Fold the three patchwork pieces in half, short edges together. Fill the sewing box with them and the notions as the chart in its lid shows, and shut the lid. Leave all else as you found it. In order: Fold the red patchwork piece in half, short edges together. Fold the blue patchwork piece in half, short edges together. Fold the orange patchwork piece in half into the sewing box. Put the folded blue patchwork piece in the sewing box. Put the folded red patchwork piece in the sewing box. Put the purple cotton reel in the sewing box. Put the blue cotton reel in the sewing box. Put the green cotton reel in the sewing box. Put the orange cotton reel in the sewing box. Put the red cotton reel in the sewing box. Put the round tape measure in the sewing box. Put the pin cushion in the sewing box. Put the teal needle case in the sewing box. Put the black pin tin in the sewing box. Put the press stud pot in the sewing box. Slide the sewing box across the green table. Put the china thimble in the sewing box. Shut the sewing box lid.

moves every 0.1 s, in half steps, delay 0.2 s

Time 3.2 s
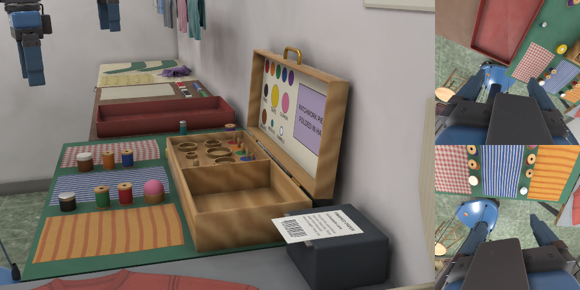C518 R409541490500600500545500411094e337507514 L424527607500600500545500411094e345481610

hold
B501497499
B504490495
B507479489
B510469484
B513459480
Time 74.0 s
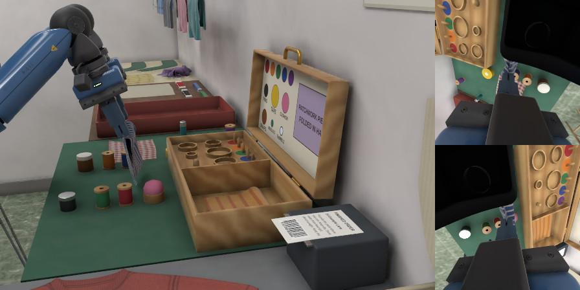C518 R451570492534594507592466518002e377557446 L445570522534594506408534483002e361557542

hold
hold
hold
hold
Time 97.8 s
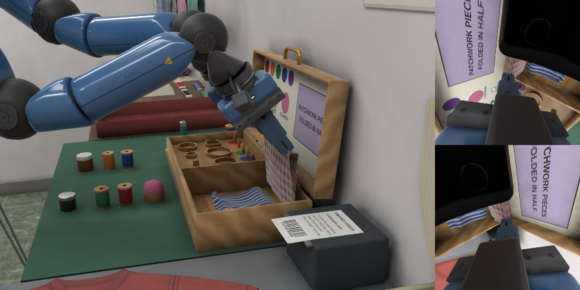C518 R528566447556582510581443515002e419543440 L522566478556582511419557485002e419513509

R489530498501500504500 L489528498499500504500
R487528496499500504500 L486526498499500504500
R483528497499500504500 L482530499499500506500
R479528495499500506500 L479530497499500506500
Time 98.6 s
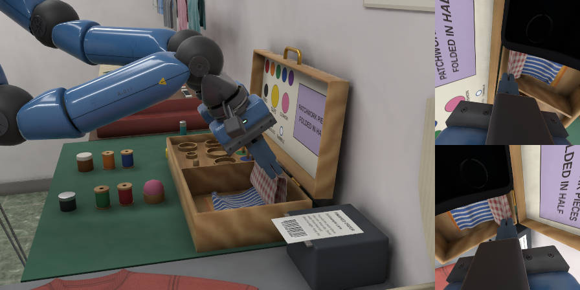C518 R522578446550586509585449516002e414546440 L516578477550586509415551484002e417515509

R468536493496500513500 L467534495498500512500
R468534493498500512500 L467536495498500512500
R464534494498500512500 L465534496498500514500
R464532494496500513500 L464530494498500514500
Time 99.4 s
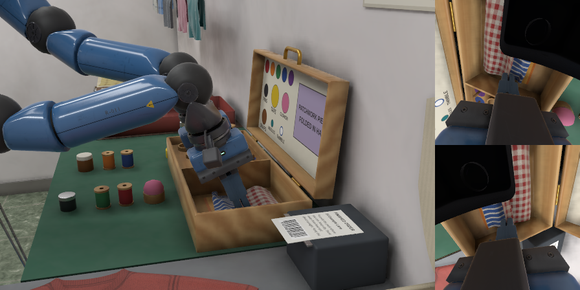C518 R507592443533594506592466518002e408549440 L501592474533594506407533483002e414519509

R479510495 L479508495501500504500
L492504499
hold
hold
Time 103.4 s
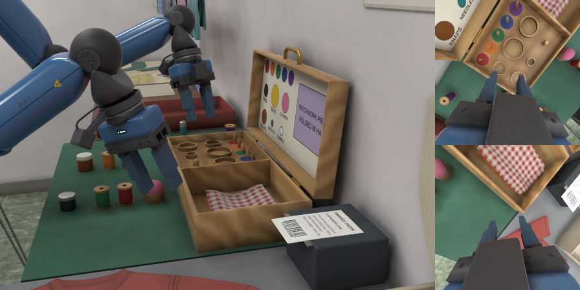C518 R474577433533594507583474450053e383556438 L490574535520594474423499437043e402541548

R464510488515530506500 L514506599497478496500
R464510488515528506504 L515508601497476496500
R466512489515528508500 L519508600499476496500
R468512489515528508500 L522510598499478494500
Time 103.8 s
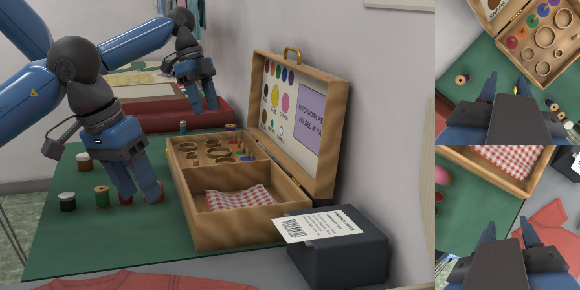C518 R466579430532594511570484430057e376557438 L493575557527593475435498424043e401540556

R468514489517526505500 L526514597499478494500
R470512489515524506500 L531522590499480496500
R479508493511518504500 L537532565499486496500
R489504496505510503503 L542542536500492498500
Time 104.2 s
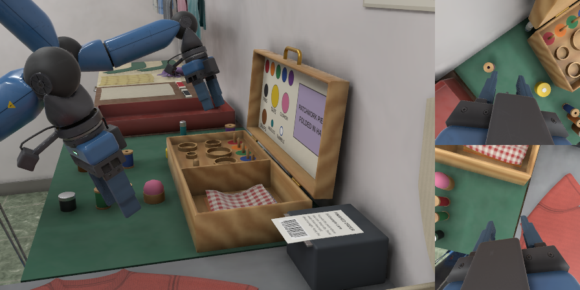C518 R459582428530594516555497416057e371558439 L499579579534592479448499415043e404536565

L536552512
L528556497
L517546491502500498500
L507532493
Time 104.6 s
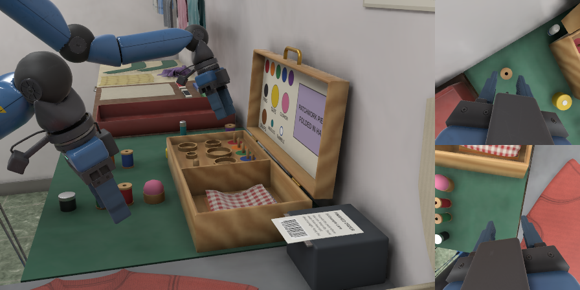C518 R458582427529594517551500414060e370558440 L507590583535591479451499413043e411529568

L503522495
L502514498
L502508500
hold
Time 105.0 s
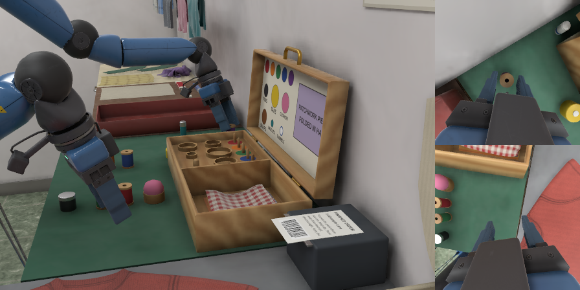C518 R458582427529594517551499414060e370558440 L508595583536591480451500413043e413528568

hold
hold
L498498500500500500460
L498500500500500500460
L500500500500500500460
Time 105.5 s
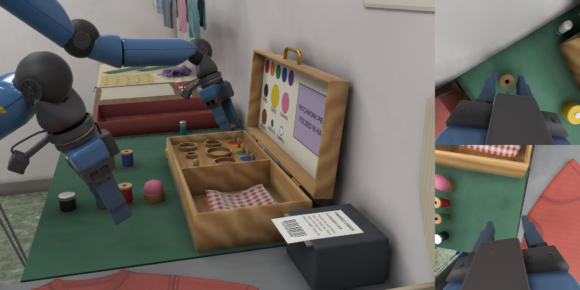C518 R458582427529594517551499414060e370558440 L508596583536591480451500413043e413528568

L500500498500500500462
hold
hold
hold
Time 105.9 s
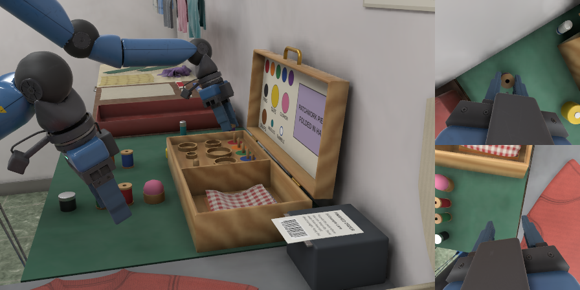C518 R458582427529594517551499414060e370558440 L508596582536591480451500413029e413528568

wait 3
L498474498
L495446495
L491434483
L489434469
L485440446
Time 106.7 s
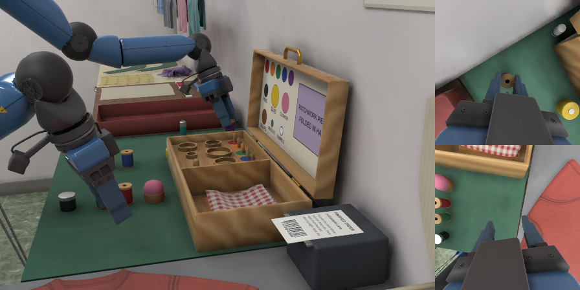C518 R458582427529594517551499414060e370558440 L507588582536591480451500413029e410531566

L485446423
L489458411
L496468403
L504482400
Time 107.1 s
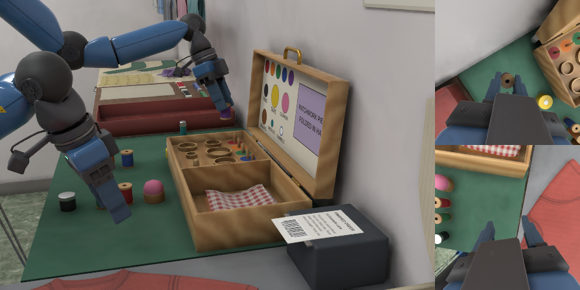C518 R458582427529594517551499414060e370558440 L504576569536591481451501413029e406536559

L512492401
L516496400
L518496400
L518496400
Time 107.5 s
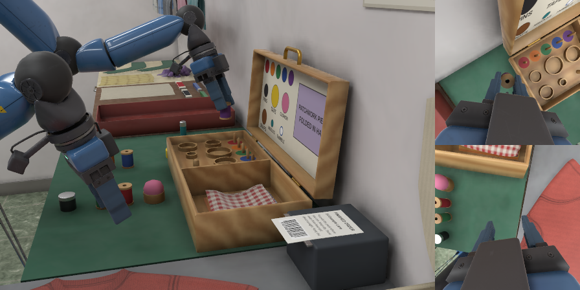C518 R458582427529594517551499414060e370558440 L506572547536591480451500413029e407537550

R500500500502500500500 L516498402
L516498402
L518498402
L517500408
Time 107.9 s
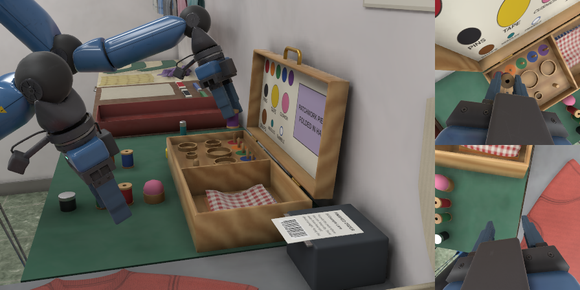C518 R458583427529594518551500414060e370558440 L509572525536591480451500413029e411534540

L517502418500500500500
L517506432
L518510440
L520514448
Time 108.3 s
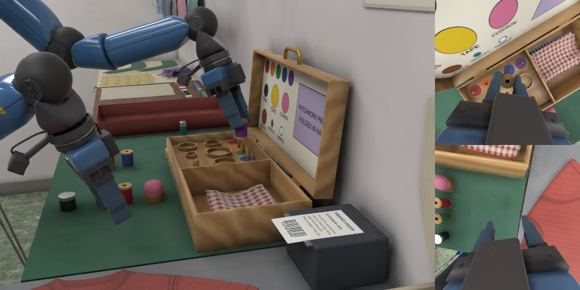C518 R458583427529594518551500414060e370558440 L513572505535591480451500413029e415528532

L519516458
L512510476
hold
hold
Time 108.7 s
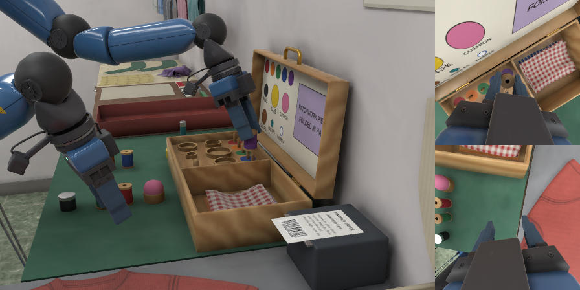C518 R458583427529594518551500414060e370558440 L518576495535591480451500413029e420521527

hold
hold
hold
hold
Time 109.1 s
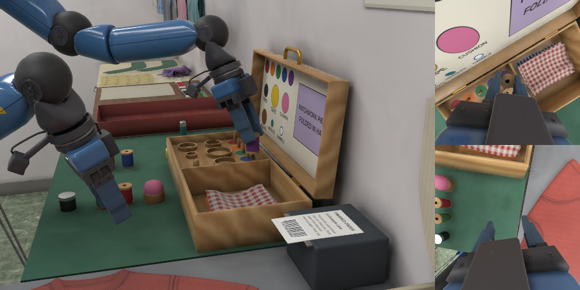C518 R458583427529594518551500414060e370558440 L518576495536591480451500413029e420521527

L500502502
L500504502
L500506502
L498512502
L498516500
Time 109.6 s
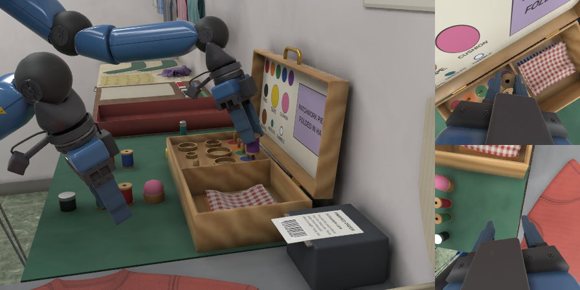C518 R458583427529594518551500414060e370558440 L518577495536591480451500413029e420521527

L500518500
L500516500
L500514500
L500512500
